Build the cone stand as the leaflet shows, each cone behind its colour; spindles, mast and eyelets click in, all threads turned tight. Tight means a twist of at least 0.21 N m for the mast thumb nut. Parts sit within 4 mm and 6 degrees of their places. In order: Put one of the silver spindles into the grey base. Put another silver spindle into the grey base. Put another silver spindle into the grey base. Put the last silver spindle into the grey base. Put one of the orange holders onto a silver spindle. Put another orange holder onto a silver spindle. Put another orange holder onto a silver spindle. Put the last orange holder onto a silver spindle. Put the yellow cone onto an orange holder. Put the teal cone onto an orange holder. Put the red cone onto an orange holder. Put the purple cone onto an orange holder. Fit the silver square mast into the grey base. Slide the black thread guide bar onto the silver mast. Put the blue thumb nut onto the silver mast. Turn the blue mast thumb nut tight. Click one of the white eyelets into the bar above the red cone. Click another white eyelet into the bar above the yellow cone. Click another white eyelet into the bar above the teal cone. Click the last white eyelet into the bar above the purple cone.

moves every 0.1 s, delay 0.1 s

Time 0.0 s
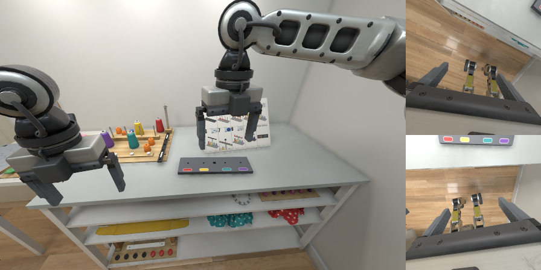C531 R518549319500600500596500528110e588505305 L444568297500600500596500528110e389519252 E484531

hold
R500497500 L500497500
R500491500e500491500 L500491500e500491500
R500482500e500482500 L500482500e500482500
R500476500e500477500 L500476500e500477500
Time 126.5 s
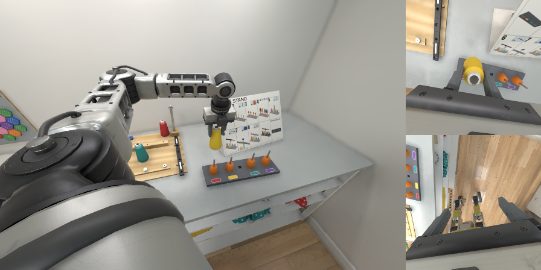C538 R593546255500600500565500424110e610502186 L521591363496598517597500522043e449535344 E549538

L539503479499501500500e539499506
L527507486e527499503
L515508493
hold
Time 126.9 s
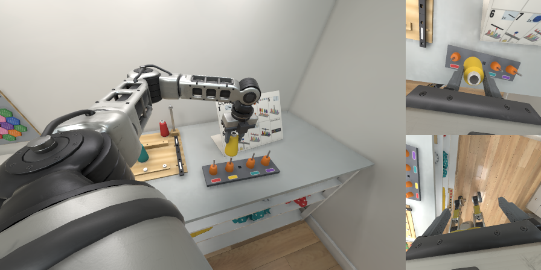C538 R593546255500600500565500424110e610502186 L536593355496599516598500522043e466535347 E549538

hold
hold
hold
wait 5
L500508498501500500500
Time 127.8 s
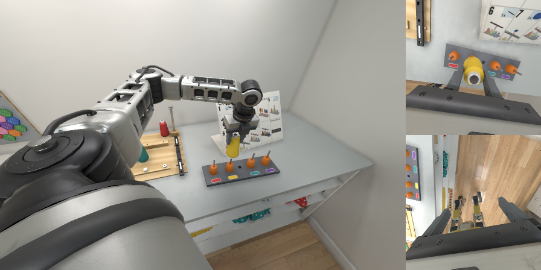C538 R593546255500600500565500424110e610503186 L536594355496599516598500522043e466535347 E549538

L500520497
L500534498
L500543500
L500543500
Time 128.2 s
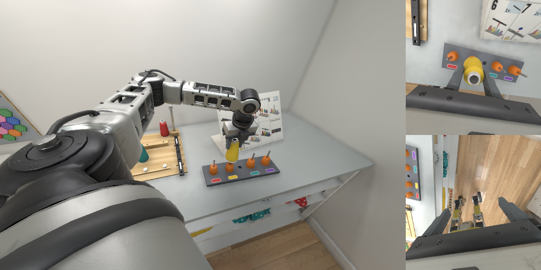C538 R593546255500600500565500424110e610503186 L536604354496598517598500522043e467540347 E549538

L500536500e505512499
L500524500e505505500
L500514500e504503500
hold
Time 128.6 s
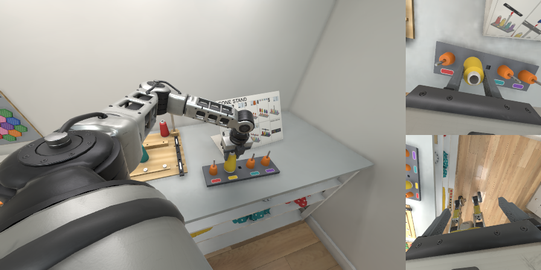C538 R593546255500600500565500424110e610502186 L536618355496598517598500522043e469543347 E549538

L500501500
L500500500
hold
L500500500500500500525
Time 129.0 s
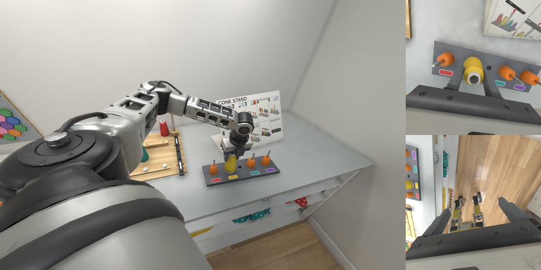C538 R593546255500600500565500424110e610502186 L536619354496598517598500522043e469543347 E549538

hold
hold
hold
L500499500
L500491500
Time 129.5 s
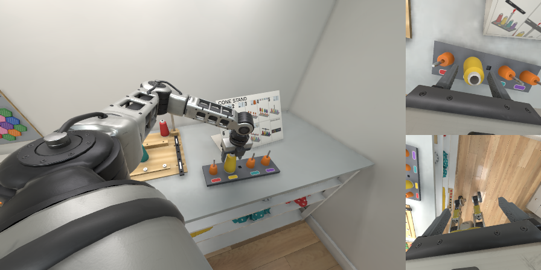C538 R593546255500600500565500424110e610502186 L536618354496598517598500522068e469543347 E549538

L499481500
L494474501499500500500
L488471501
L481472503499499500500
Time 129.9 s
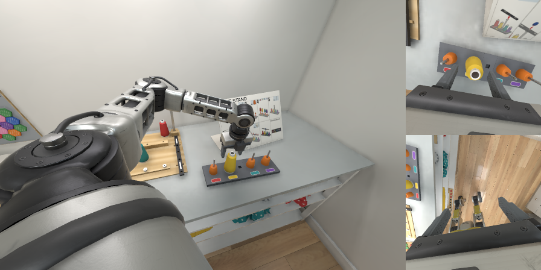C538 R593546255500600500565500424110e610502186 L533608355497599516598500522068e464540347 E549538

L475476504498499500500
L467481506
L461485506498500500500
L455490507498500499500
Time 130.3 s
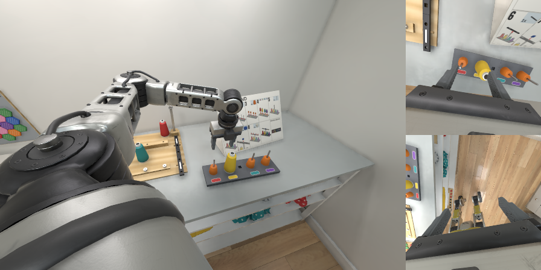C538 R593546255500600500565500424110e610502186 L520600357497599514597500522068e450537345 E549538

L451494508498499499500
L449498508498499500500
L449501508497500500500
L449502508
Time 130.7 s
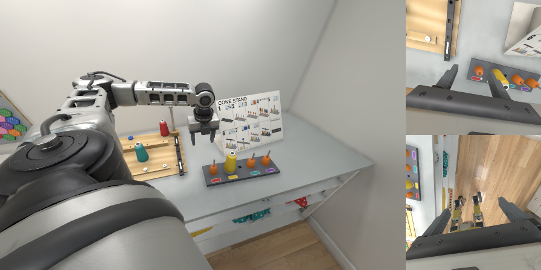C538 R593546255500600500565500424110e610502186 L498598360498599511597499523068e430537335 E549538

L448502508498499500500
L448502508498499500500
L448503509498500500500
Re500500501 L449503509498500500500e474502471
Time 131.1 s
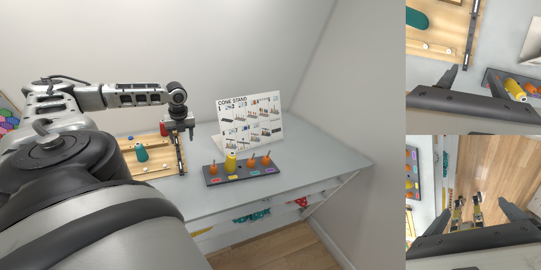C538 R593546255500600500565500424110e610502186 L476599364499600508597499523068e415536323 E549538

L449502508497499500500e478504472
L449502508
L448503508498500500500
L448502508498500500500
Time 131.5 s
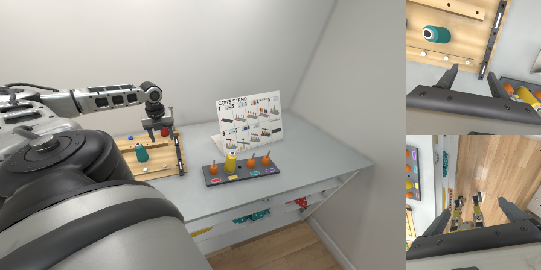C538 R593546255500600500565500424110e610503186 L457600367499600505597500524068e408537314 E549538

L449502509498499500500
L450502508498499500500e492501484
L454502508498500500500e494502488
L464501506e497502493
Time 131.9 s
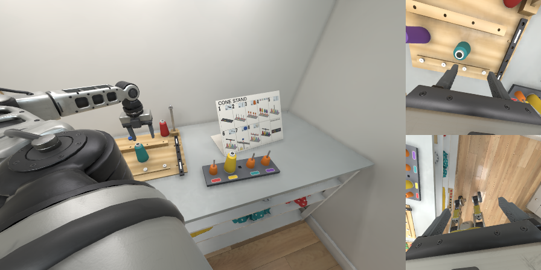C538 R593546255500600500565500424110e610503186 L435601370500600502597500525068e403536305 E549538

L476501504499500500500
L488501502
hold
hold
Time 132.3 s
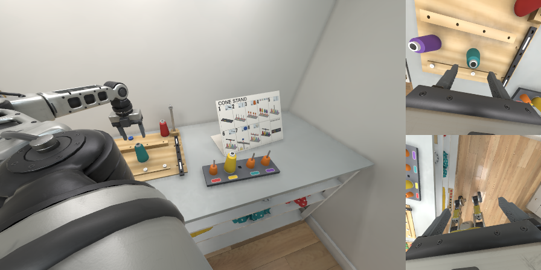C538 R593546255500600500565500424110e610503186 L426602371500600500597500525068e402537303 E549538

hold
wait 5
L501510500
L500522500
L500534501
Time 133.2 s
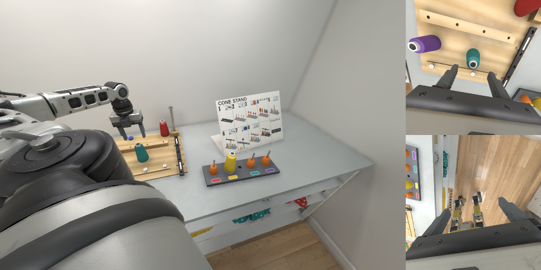C538 R593546255500600500565500424110e610503186 L426605371500600500597500525068e403537304 E549538

L500541501
L500535500500500501500
L500524499
L500512500500500500500
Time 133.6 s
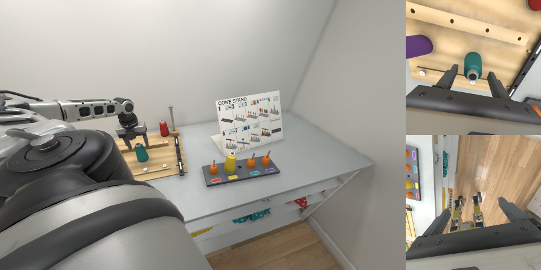C538 R593546255500600500565500424110e610503186 L426619371499600500597501525068e405538308 E549538

hold
hold
hold
hold
L500500500500500500470
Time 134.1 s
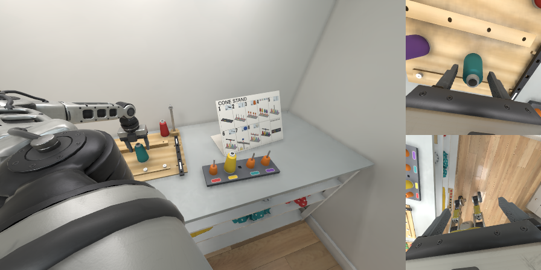C538 R593546255500600500565500424110e610503186 L426621372500600500597500525068e405538309 E549538

hold
hold
hold
L500494500e498502496
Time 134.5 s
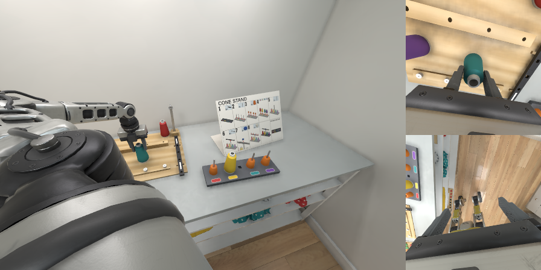C538 R593546255500600500565500424110e610503186 L426621372500600500597500525043e405538309 E549538

L501484500500500500494e497501495
L506474499e496500492
L512467498
L521466499
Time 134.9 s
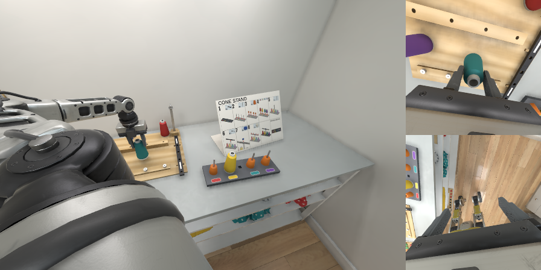C538 R593546255500600500566500424110e610503186 L428614371500600500597500525043e404539306 E549538

L528469497
L537473497
L544477496
L550481496
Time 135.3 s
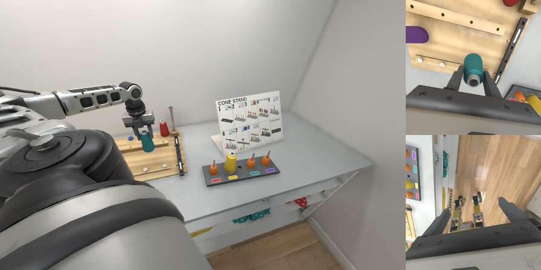C538 R593546255500600500565500424110e610503186 L444600370499600500597500525043e405537309 E549538

L553485496500501500500
L554489495
L555491495
L556491495
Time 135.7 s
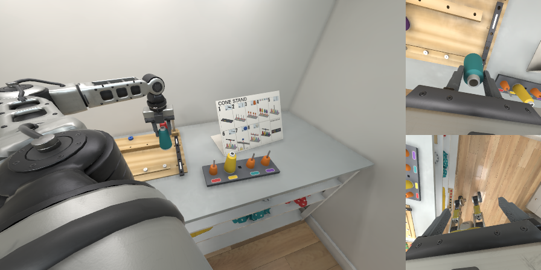C538 R593546255500600500565500424110e610503186 L467594368499600500597501524043e413536320 E549538

L556491495
L556492495
L555492496500501499500
L555491496
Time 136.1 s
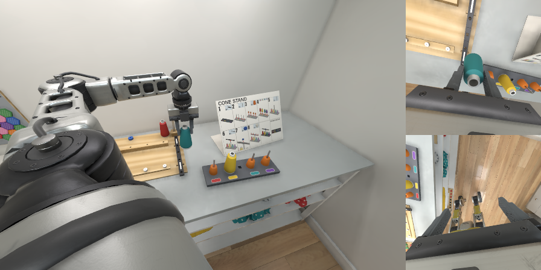C538 R593546255500600500565500424110e610503186 L491591366499600500597501523043e427536333 E549538

L556491495
Re500501500 L556491495e545495522
L555491495
L555491496
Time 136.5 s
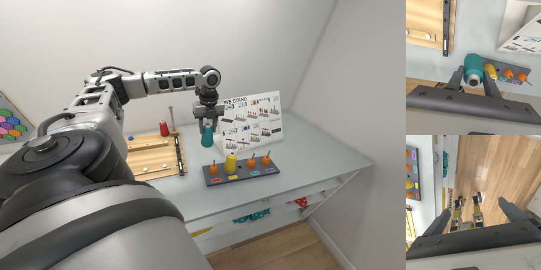C538 R593546255500600500565500424110e610503186 L512587364500600500597500523043e441535341 E549538

L555492495
L556493495500501500500
L556494495
L554498495
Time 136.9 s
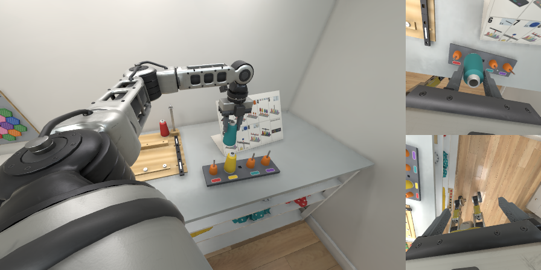C538 R593546255500600500565500424110e610503186 L539584362499600500597501522043e469533347 E549538

L551502496e548496496
L545508496
L538513497
L526519498
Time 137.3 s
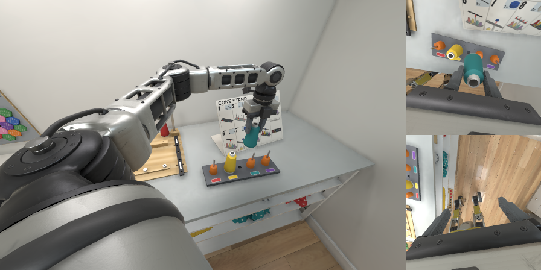C538 R593546255500600500565500424110e610503186 L557586361499600500597501522043e485532346 E549538

L514520499
L506516500
L502508501
hold
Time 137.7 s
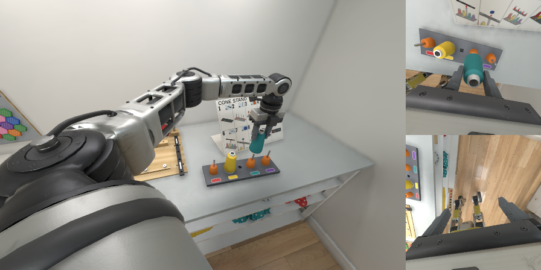C538 R593546255500600500565500424110e610503186 L563593360500600500598500522043e493536344 E549538

hold
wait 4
L499499499
hold
hold
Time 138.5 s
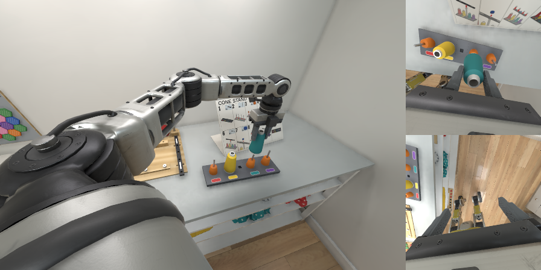C538 R593546255500600500565500424110e610503186 L563593360500600500597500522043e493536344 E549538

hold
L500509500500501499500
L500520500
L500534500
L500543500
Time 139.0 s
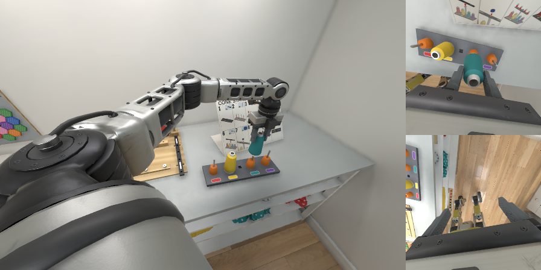C538 R593546255500600500565500424110e610503186 L563597360501600500598499521043e492538344 E549538

L500543499
L500536500e505514497
L500524500500500500500e503509497
L500514500e502506498
